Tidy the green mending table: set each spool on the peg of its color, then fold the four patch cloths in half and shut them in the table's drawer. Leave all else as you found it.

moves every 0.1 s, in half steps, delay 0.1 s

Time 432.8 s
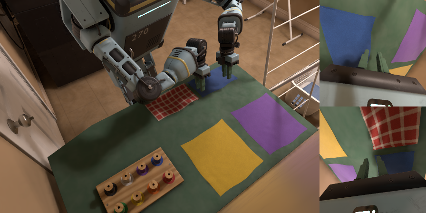C554 R551697413518593467454538581024e487655380 L588698435519593467545462419024e597646531

B543481483
B532486487
B519492493
hold
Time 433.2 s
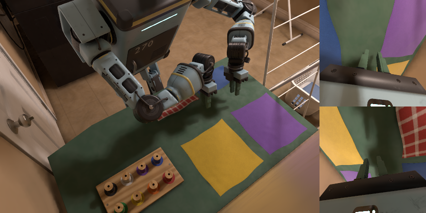C554 R554698391517593467458537583024e488655359 L592699411517593467541463417024e606646505

hold
hold
hold
hold
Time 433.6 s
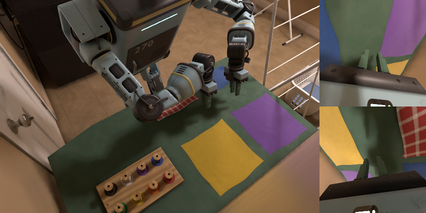C554 R553697391517593466458538583024e488655357 L592698412517593466541462417024e607646503

hold
hold
R498502484501500502503 L498502487501500502503
R496504465505498504506 L496504468505498504506
